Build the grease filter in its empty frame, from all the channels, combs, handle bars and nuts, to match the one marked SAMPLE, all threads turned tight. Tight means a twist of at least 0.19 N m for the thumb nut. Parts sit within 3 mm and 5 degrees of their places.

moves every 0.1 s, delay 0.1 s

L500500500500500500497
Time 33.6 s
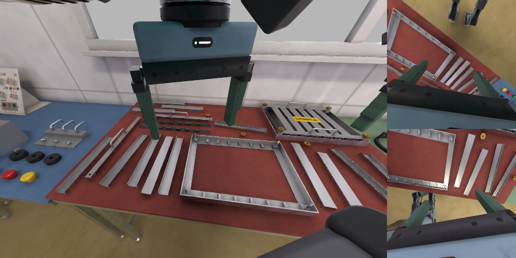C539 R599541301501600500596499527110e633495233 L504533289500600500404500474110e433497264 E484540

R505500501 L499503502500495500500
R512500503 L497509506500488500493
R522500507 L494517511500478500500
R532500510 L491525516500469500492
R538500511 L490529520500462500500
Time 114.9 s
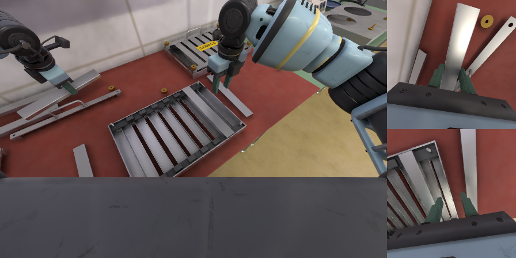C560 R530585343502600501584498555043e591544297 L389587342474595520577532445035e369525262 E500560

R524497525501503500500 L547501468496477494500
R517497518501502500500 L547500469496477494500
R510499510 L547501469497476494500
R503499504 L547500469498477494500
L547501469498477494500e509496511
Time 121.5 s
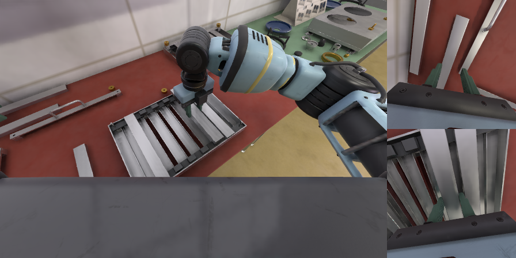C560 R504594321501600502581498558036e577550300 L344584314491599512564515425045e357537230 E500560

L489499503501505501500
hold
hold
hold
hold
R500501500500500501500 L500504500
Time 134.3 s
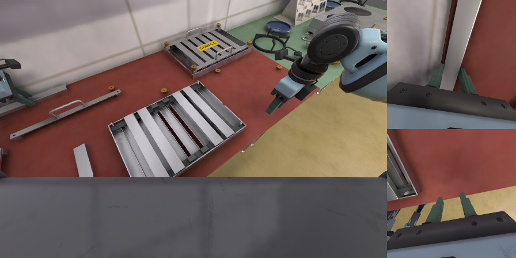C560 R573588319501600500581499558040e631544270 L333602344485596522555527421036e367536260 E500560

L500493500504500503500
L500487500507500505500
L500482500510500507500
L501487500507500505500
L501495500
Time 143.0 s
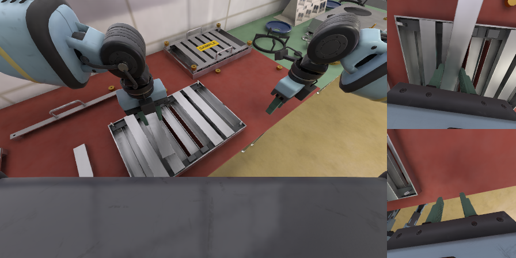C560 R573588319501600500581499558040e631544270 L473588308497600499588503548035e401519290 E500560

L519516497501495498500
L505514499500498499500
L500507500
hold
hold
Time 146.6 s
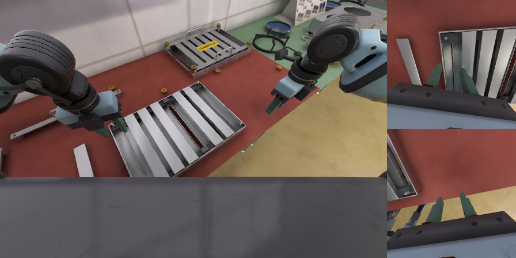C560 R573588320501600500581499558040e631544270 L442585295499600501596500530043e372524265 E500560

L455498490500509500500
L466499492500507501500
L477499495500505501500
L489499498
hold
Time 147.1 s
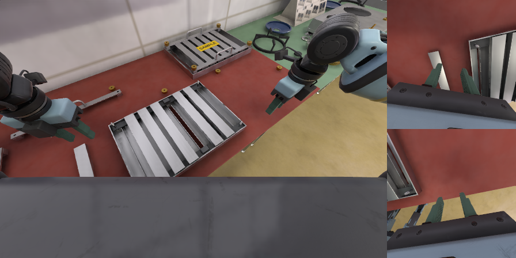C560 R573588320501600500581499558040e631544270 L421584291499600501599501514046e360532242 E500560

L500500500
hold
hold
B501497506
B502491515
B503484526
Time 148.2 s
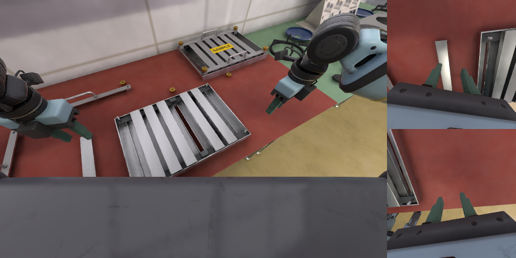C560 R573588320501600500581499558040e631544270 L420584291499600501599501514046e360532242 E500560

B509466557
B509467555
B508469551
B506473545
B505479537
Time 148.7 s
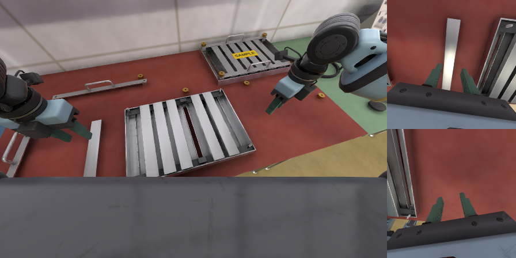C560 R573588319501600500581499558040e631544270 L420584291499600501599501514046e360531242 E500560

B504484528
B502490517
hold
hold
hold
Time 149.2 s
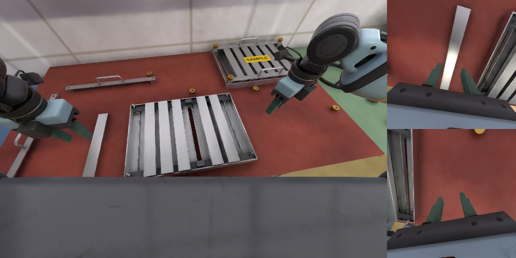C560 R573588319501600500581499558040e631544270 L420584291499600501599501514046e360531242 E500560

hold
hold
hold
hold
hold
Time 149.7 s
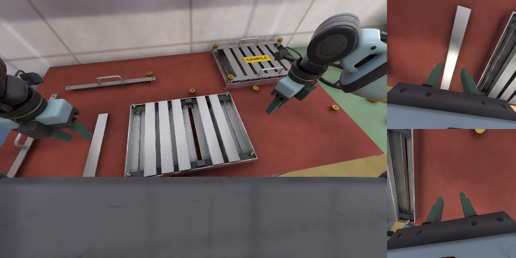C560 R573588320501600500581499558040e631544270 L420584291499600501599501514046e360531243 E500560

hold
L501500500
hold
L501500500
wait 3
L500507500
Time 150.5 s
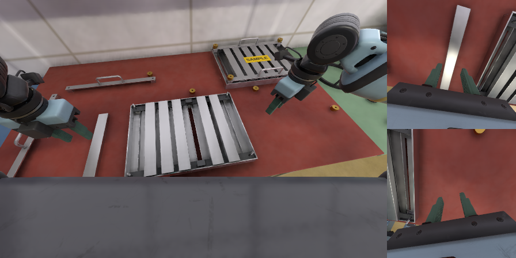C560 R573588320501600500581499558040e631544270 L421584291499600501599501514046e360531243 E500560

L500515500
L499525500499500499500
L499532500
L499533499
L500529499
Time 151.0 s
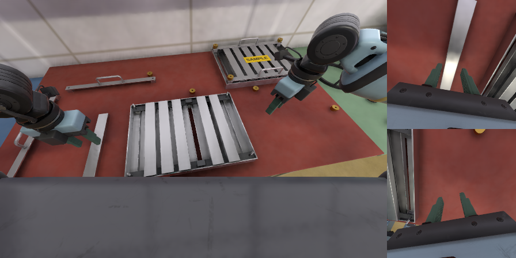C560 R573588320501600500581499558040e631544270 L421596291500600500599500514046e360534243 E500560

L500521500
L500513500
L500506500
hold
L500500500
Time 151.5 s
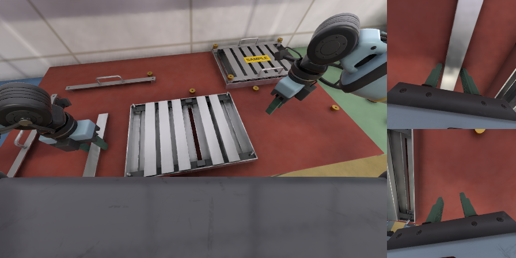C560 R573588320501600500581499558040e631544270 L421604291500600500599500514046e360537244 E500560

L500500500500500500481
hold
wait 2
L500498500
L500490500
L501480500
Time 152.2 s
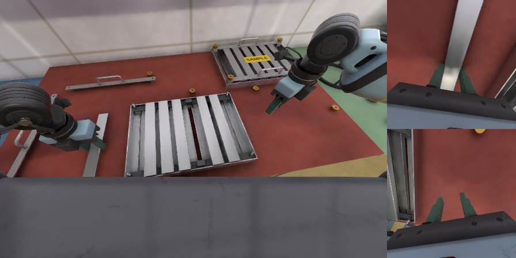C560 R573588320501600500581499558040e631544270 L421604291500600500599500514035e360537244 E500560

L507468502e502488506
L516462504e507483514
L532471507e513482532
L545486509e523483547
L551495510e529485552
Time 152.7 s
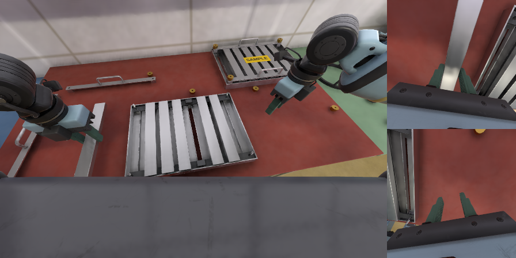C560 R573588320501600500581499558040e631544270 L428590292500600500599500515035e363531251 E500560

L552499510e535486551
L553500511500499499500e538487548
L553500511
L552499511
L552499511
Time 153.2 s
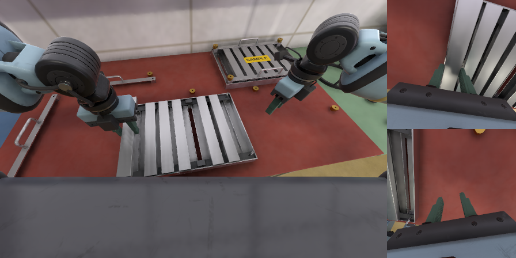C560 R573588320501600500581499558040e631544270 L456588298500600500599500515035e382523277 E500560

L553499511e550495533
L553500510e550494528
L552500511501500500500
L552501511
L550503511
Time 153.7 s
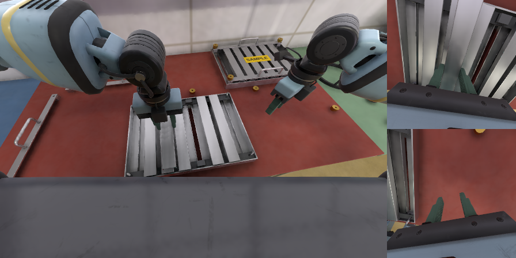C560 R573588319501600500581499558040e631544270 L485588303500600499599500515035e409521294 E500560

L544507509501499499500
L528513506
L512516503
L502511501
hold
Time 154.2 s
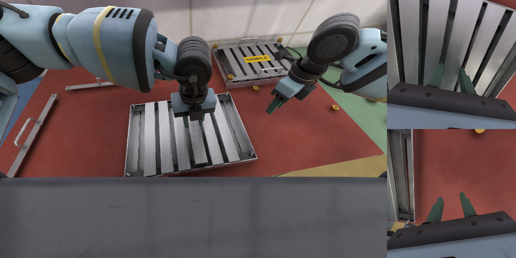C560 R573588319501600500581499558040e631544270 L504593307500600500599500516035e428525300 E500560

hold
hold
L500500500
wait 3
L500500500
L500502500501500501500
L500504500502500501500
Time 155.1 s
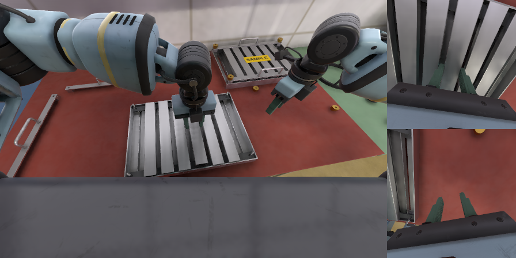C560 R573588319501600500581499558040e631544270 L504595307500600500599500516035e428525300 E500560

L501504500503501501500
L501503497
L501502495
L500502496
L500503498499500500500
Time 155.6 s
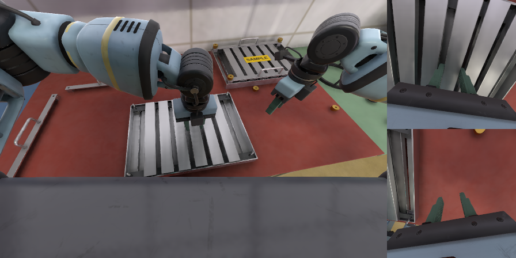C560 R573588319501600500581499558040e631544270 L504596306499600504599500515035e429525300 E500560

L500503499498500499500
L500503499497500499500
L500503500
L500503500498500500510
L500502500499500500504
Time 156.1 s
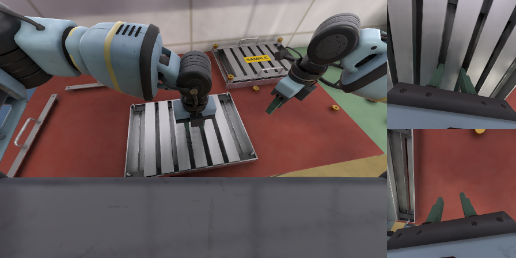C560 R573588319501600500581499558040e631544270 L504598305500600500599500516035e429527301 E500560

hold
hold
L500498501
L500489501e501491499
L498480501e497484497
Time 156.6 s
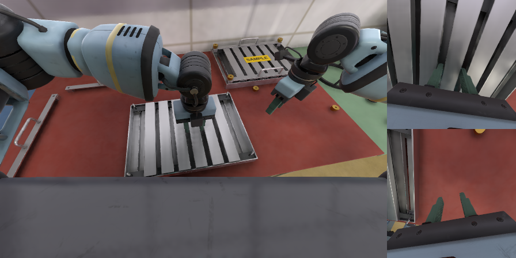C560 R573588319501600500581499558040e631544270 L504598306500600499599500516039e429528301 E500560

L490474506500505500500e489487497
L479473514500510500500e479490494
L469485520500515500500e471496493
L464493525500518500497
L461498526500519500500
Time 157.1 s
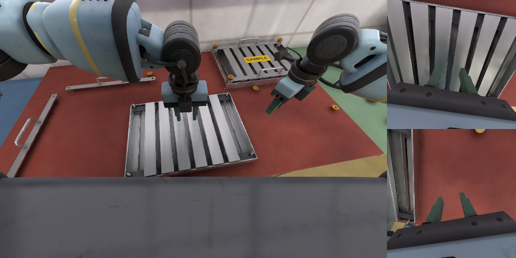C560 R573588320501600500581499558040e631544270 L496587311500600500600500502039e420522298 E500560

L461499525500519500497
L461498525500519500500
L461498526500519500500
L461499526501519500500
L461499526501519501500
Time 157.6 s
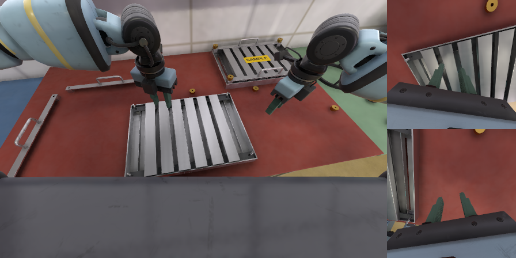C560 R573588320501600500581499558040e631544270 L475586325500600499594499467036e405525293 E500560

L461499526500519501497
L461498526500519500496e486500492
L461498525500519500500
L461498525501519500500
L461499526501519500500
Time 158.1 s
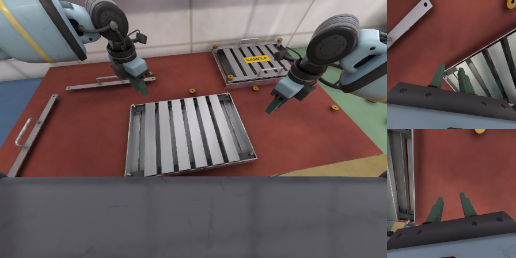C560 R573588320501600501581499558040e631544270 L454586339500600499577500436032e396527289 E500560

L461498526500519500500
L461499526500519501497
L461499526500519501500
L461498526501520500500
L462498526501520500500
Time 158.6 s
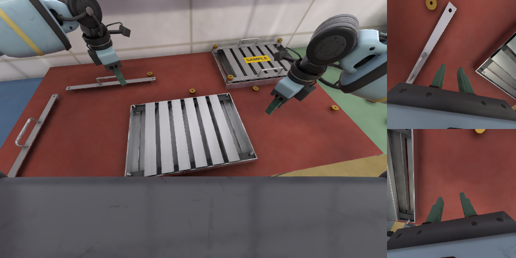C560 R573588320501600500581499558040e631544270 L431585355500600499547500412029e393530287 E500560

L463498525500518501500
L465498523500517501500
L472499518501514500497
L481499512501510500500
L491499507
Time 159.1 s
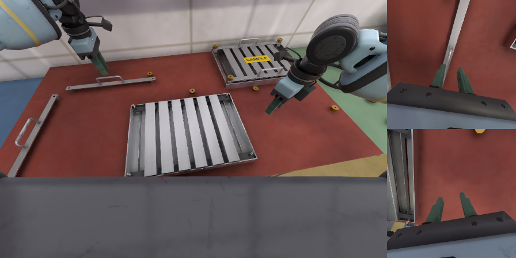C560 R573588320501600500581499558040e631544270 L414584366500600500520500402026e397531290 E500560

hold
hold
hold
hold
L499507500
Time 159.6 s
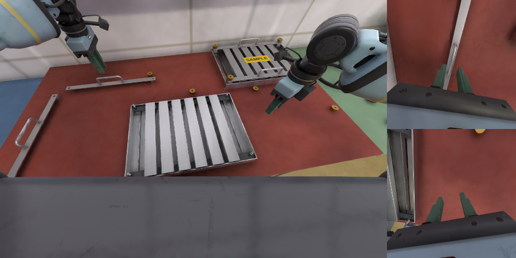C560 R573588320501600500581499558040e631544270 L412584367500600500516500401026e399531291 E500560

L499514501
L499520501
L499522501
L500519500
L500513499
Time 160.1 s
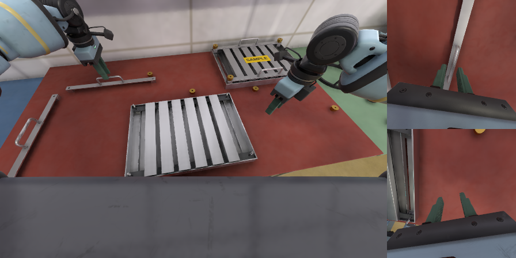C560 R573588320501600500581499558040e631544270 L411593368500600500516500401026e399535291 E500560

L500506500
hold
hold
L500500500500500501474
hold
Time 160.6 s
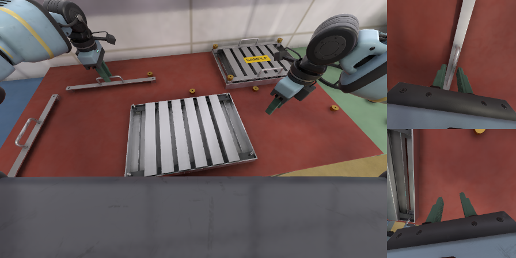C560 R573588320501600500581499558040e631544270 L411595368500600500516500401026e399537291 E500560

hold
hold
L500498500
L500491500
L501480500
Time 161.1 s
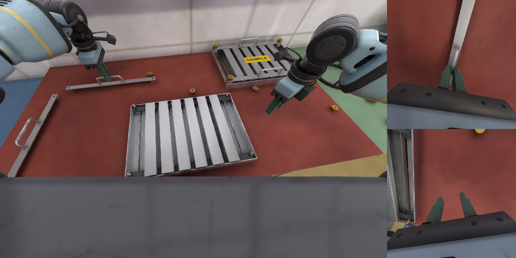C560 R573588320501600500581499558040e631544270 L411595368499600500516500401007e399536291 E500560

L507466498
L516458494
L530468488e497482497
L543484484500500499500e498488498
L549495481e500492499
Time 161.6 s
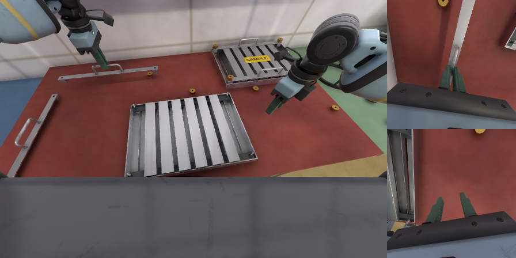C560 R573588319501600500581499558040e631544270 L421579364499600500517501401007e398528290 E500560

L551497481
L551500480
L551499481
L550499481
L550499481
